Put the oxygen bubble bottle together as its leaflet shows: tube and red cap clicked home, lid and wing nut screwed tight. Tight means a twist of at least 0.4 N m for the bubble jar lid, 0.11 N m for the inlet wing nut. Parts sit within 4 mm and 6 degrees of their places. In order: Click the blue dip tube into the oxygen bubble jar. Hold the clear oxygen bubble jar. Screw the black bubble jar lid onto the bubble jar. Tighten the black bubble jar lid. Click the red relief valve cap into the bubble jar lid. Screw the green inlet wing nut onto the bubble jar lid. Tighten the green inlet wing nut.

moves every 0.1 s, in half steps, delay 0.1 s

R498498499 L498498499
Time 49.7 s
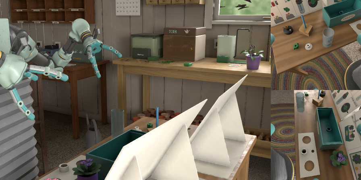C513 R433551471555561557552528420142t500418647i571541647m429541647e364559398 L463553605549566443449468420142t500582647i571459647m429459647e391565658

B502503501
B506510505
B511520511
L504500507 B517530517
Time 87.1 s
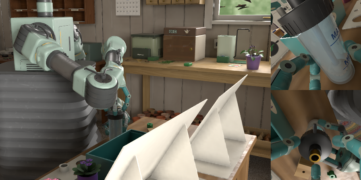C513 R479588549500600500492500600063t500461646i535520646m466520646e474553483 L486613551518517403402499482031t500559646i506496647m496496647e443604671

R498496499500396500500e509420476
R497496500500372500500
R497498500500358500500
R499496502499352502500
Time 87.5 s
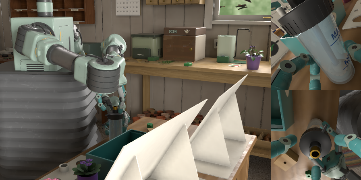C513 R479587548501600500441501581071t500456646i538522646m463522646e476541480 L486613551518517403402499482031t500559646i506496647m496496647e443604671

R500498500499352502500
R500498500500352500500
R497498500502352501500
R497498500502352501500
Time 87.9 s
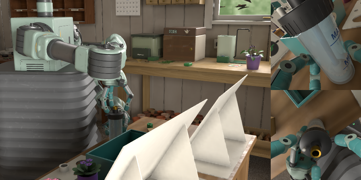C513 R479587549500600499400500505071t500456646i538522646m463522646e477531479 L486613551518517403402499482031t500559646i506496647m496496647e443604671

R497496500500352500500
R500498500500352500500
R499498502500352500500
R499498502500352500500
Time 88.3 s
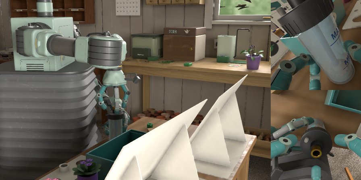C513 R479587549500600500434500425071t500456646i538522646m463522646e477523479 L486613551518517403402499482031t500559646i506496647m496496647e443604671

R497496500500352500500
R498496499500354500500
R498498499500370500500
R499500502500392500500
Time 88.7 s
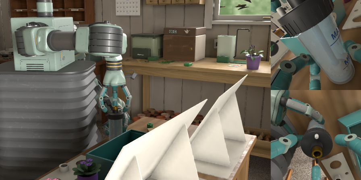C513 R479587549500600500517500401071t500456646i538522646m463522646e478515480 L486613551518517403402499482031t500559646i506496647m496496647e443604671

R499510502500426500500
R499520502500456500500
R498528499
R498526499500494500500
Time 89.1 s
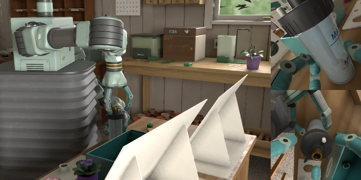C513 R479588549500600500564500423071t500456646i538522646m463522646e479512481 L486613551518517403402499482031t500559646i506496647m496496647e443604671

R498518499
hold
R499500502
hold
